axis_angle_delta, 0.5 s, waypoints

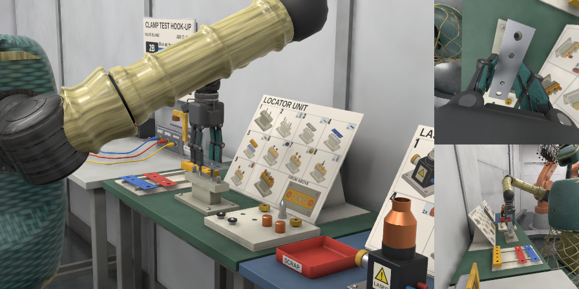R 657 32 133, -1 0 -100, 99 -17 -1, 44. Camera -411 -1201 520, 65 73 -21, 74 -67 0

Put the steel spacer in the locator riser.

position: 0.1 0.1 -2.9; gripper: 3.4
